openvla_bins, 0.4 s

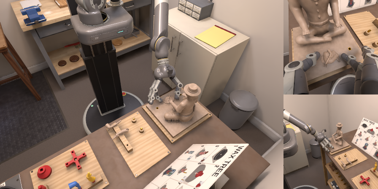R 142 15 937, 17 98 11, -98 18 -13, 66, tips 0 -46 175, 30 102 174, 0 44 178, -30 99 174. Camera 774, -1 -65 -76

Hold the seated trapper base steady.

126 120 119 127 129 127 124 128 128 128 128 139 119 128 129 128 128 141 119
